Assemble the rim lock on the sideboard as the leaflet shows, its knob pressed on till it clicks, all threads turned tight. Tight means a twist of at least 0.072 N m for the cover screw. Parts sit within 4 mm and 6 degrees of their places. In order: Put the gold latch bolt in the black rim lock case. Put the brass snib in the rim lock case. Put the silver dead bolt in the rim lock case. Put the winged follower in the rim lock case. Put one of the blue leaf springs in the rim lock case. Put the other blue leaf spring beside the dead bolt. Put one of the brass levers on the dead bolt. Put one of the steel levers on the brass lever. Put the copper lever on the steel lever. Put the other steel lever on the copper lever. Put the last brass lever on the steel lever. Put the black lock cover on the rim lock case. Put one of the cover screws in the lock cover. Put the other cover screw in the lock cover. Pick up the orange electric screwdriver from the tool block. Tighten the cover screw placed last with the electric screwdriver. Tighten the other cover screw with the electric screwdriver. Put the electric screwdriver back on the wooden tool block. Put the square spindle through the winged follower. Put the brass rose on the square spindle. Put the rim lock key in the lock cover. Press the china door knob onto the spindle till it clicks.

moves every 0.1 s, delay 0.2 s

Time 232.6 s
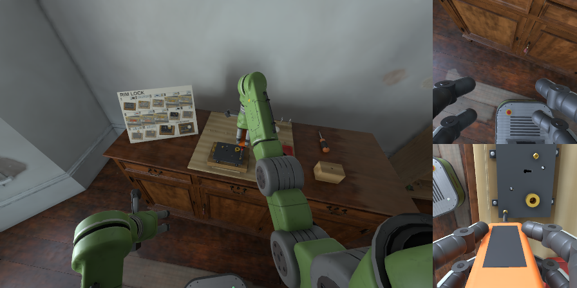C547 R531632381500600500523500597031t519477645i518524646m482526646r482475645e540593309 L450637296495591542599500511058t518537647i518463647m482463647r482537647e447626208

Ri502455474m502453473r502547473
Ri502455474m502453473r502547473
Ri502455474m502453473r502547473
Ri502455474m502453473r502547473
Ri502455474m502453473r502547473
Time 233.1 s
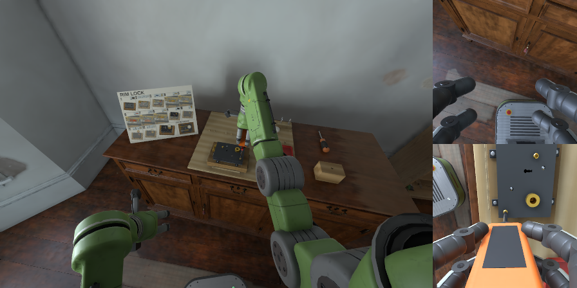C547 R531632381500600500523500597031t519477645i518524646m482526646r482475645e540593309 L450637296495591542599500511058t518537647i518463647m482463647r482537647e447626208

Ri502455474m502453473r502547473
Ri502455474m502453472r502547472
Ri502455474m502453472r502547472
R500506499i502455474m502453473r502547473
Ri502455474m502453473r502547473
